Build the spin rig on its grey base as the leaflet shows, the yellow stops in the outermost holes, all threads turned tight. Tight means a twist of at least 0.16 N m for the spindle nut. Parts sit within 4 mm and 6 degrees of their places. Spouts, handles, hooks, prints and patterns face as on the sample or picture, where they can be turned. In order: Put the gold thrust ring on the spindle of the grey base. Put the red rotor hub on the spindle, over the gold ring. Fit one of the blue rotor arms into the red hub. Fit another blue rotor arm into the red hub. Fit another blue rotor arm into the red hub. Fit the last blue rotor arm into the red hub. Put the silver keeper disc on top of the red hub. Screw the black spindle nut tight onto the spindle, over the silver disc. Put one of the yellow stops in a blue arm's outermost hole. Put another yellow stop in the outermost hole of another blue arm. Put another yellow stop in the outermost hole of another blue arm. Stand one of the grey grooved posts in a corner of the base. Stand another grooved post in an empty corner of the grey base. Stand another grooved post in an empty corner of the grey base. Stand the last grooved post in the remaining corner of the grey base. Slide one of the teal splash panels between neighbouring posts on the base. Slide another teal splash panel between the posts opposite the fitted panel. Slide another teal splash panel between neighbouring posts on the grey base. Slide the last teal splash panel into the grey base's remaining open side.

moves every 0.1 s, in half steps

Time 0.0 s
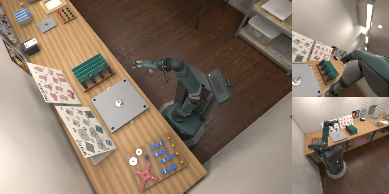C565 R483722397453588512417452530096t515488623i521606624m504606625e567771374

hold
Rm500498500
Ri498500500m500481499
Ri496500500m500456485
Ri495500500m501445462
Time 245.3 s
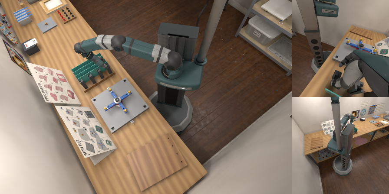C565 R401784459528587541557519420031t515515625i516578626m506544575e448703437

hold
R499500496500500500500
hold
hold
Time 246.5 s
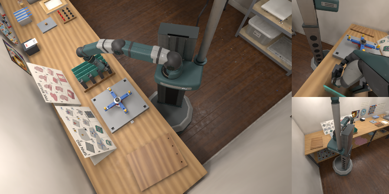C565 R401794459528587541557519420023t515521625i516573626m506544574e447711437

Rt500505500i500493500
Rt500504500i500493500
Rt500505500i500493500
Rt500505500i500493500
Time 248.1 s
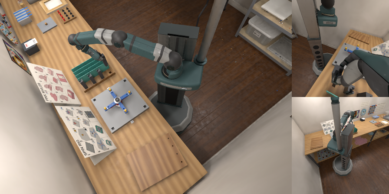C565 R401762459527587541557519420013t515526624i515564625m507544566e451693436

hold
Rm500500497
hold
B500500500
B498500506
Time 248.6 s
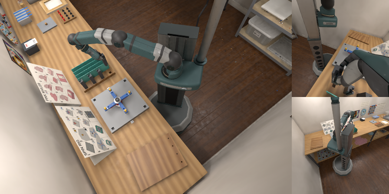C565 R401761459528587541557519420013t515526624i515564625m507544563e451693436

B493500516
B488500530
R500498500 B483499545
B478499557
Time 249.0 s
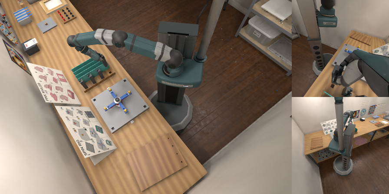C565 R400761455525587542562519424013t515526624i515564625m507544563e452693435

R499500496 B474498567
B471497577
B468497584
B466496586
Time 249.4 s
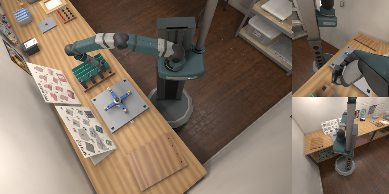C565 R400761442517587546575519437013t515526624i515564625m507544563e454693432

R500500500 B465496589
B464495588
B465495584
B466496579
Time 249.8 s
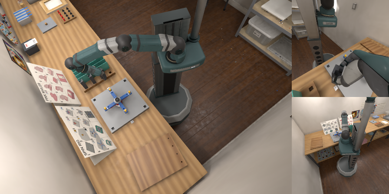C565 R403761423505587549589519458013t515526624i515564625m507544563e458693427

B468496572
B471496566
B475496557
R500498500 B479497545
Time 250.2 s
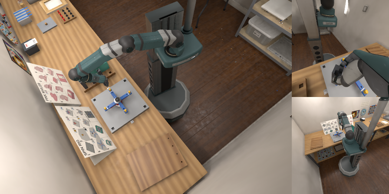C565 R408761411496587549595519475013t515526624i515564625m507544563e462693425

B483497533
R499500502 B488498523
B494498512
R501500502 B496498505
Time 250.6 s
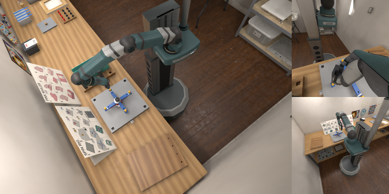C565 R411761406491587548597519484013t515526624i515564625m507544563e463693425

B490498509
B478497517
B465497523
B454497525
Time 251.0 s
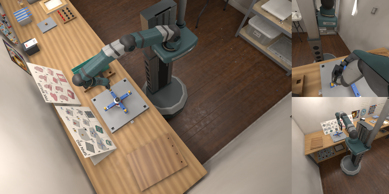C565 R412761406488587548598519490013t515526624i515564625m507544563e462693429

B447497530
R500500500 B441497536
B438497538
B436497539
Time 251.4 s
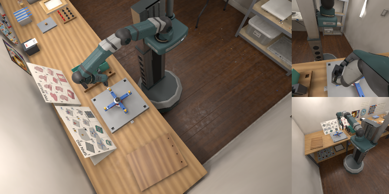C565 R407761412482587546598519503013t515526624i515564625m507544563e454693442

B438498537
B443498534
B451499531
B460499524
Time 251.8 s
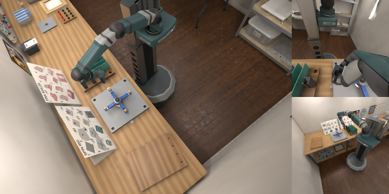C565 R402761418477587543597519514013t515526624i515564625m507544563e445693453

B471500516
R499498498 B482500508
hold
R502500499
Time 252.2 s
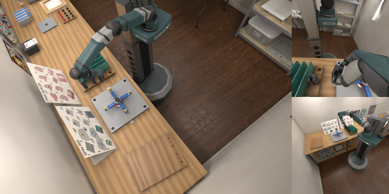C565 R397761422475587542596519518013t515526624i515564625m507544563e440693458

hold
hold
hold
hold
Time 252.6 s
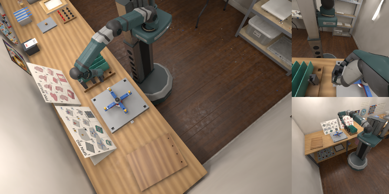C565 R398761422475587542596519518013t515526624i515564625m507544563e440693458

hold
hold
hold
R505500497500506506500
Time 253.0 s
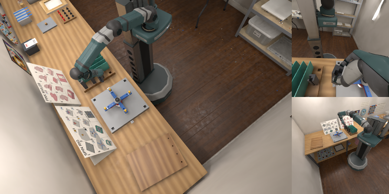C565 R398761421475587542596519518013t515526624i515564625m507544563e441693458

R511502493502514514500
R520504488502522522500
R527506484500532531500
R532506481498542538500
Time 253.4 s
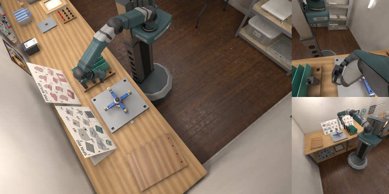C565 R402762419468582548594534503013t515526624i515564625m507544563e444687458

R536508480494550541500
R535510478492554539500
R533508475491558538500
R529508469489560534500
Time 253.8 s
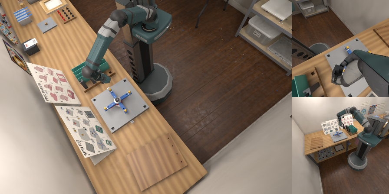C565 R409764415466575556577557471013t515526624i515564625m507544563e451677460

R526508466484560531500
R524506458483562527500
R520506451480562524500
R518508443477562521500
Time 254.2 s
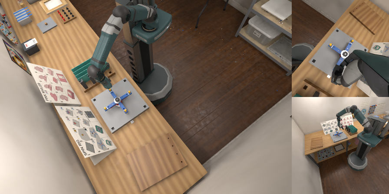C565 R416766405479577561536564432013t515526624i515564625m507544563e456672461

R514506438476562517500
R512504430475564513500
R508504423472564510500
R506506414469562506500
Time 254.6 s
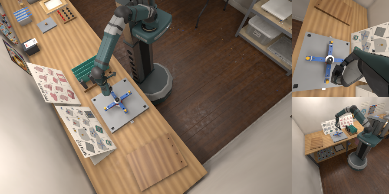C565 R420767390498586551492551414013t515526624i515564625m507544563e459672459

R502506406466562503500
R500506399465560499500
R496506391464558495500
R493508390462558491500
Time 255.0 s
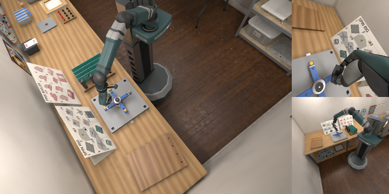C565 R421769367516596524453529417013t515526624i515564625m507544563e460678454

R495510389461558488500
R496510391461554486500
R493514398461550486500
R494534417467540486500
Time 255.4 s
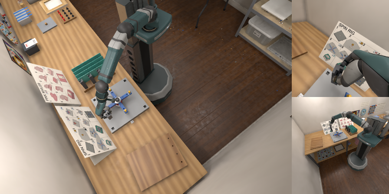C565 R420771342529595488425515436013t515526624i515564625m507544563e459691447

R496554441476528488500
R497558468486514493500
R499550488
R500530500
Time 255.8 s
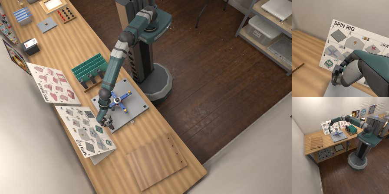C565 R420782333532591473418513445013t515526624i515564625m507544563e459703443

R499510502498500501500
hold
hold
R500500500
